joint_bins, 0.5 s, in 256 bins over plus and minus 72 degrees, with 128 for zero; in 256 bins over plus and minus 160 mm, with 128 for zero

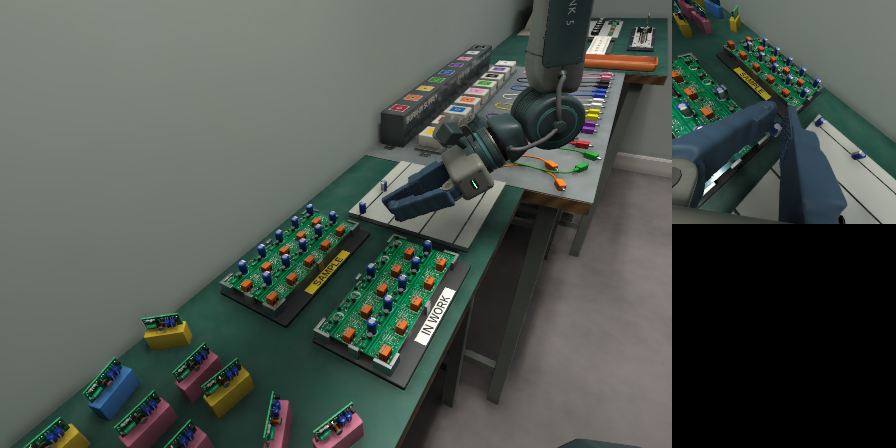R joints 8 63 121 134 61 -5, 580 83 73, 65 54 -53, 65 -76 1, 11. Torso joints 316. Base. Camera 285 518 424, 57 -57 -59, -75 -65 -9

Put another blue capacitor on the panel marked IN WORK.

124 132 128 134 132 125 0 128 128 128 128
